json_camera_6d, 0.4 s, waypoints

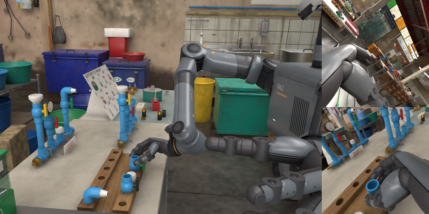R -86 178 963, -82 58 -4, -25 -29 92, 32, tips 17 21 123, 26 69 125, 6 71 124, -13 40 67. L 71 62 272, -99 -6 -13, -10 -30 95, 96, tips 17 13 122, 29 -106 123, 6 -107 125, -18 -107 121. Base. Camera 479, 2 -96 -29
{"right": {"position": [-0.086, 0.178, 0.963], "rotation": [-0.520, -0.764, -0.382, -0.250, -0.291, 0.923], "gripper": 0.032, "thumb": [0.017, 0.021, 0.123], "index": [0.026, 0.069, 0.125], "middle": [0.006, 0.071, 0.124], "ring": [-0.013, 0.040, 0.067]}, "left": {"position": [0.071, 0.062, 0.272], "rotation": [0.092, -0.954, -0.287, -0.105, -0.296, 0.949], "gripper": 0.096, "thumb": [0.017, 0.013, 0.122], "index": [0.029, -0.106, 0.123], "middle": [0.006, -0.107, 0.125], "ring": [-0.018, -0.107, 0.121]}, "base": [0.000, 0.000, 0.000]}

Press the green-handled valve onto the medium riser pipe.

{"right": {"position": [-0.086, 0.178, 0.963], "rotation": [-0.520, -0.764, -0.381, -0.250, -0.291, 0.924], "gripper": 0.013, "thumb": [0.017, 0.026, 0.123], "index": [0.024, 0.062, 0.125], "middle": [0.006, 0.070, 0.124], "ring": [-0.013, 0.040, 0.067]}, "left": {"position": [0.072, 0.062, 0.272], "rotation": [0.093, -0.953, -0.287, -0.105, -0.296, 0.949], "gripper": 0.096, "thumb": [0.017, 0.013, 0.122], "index": [0.029, -0.106, 0.124], "middle": [0.006, -0.107, 0.125], "ring": [-0.018, -0.107, 0.121]}, "base": [0.000, 0.000, 0.000]}
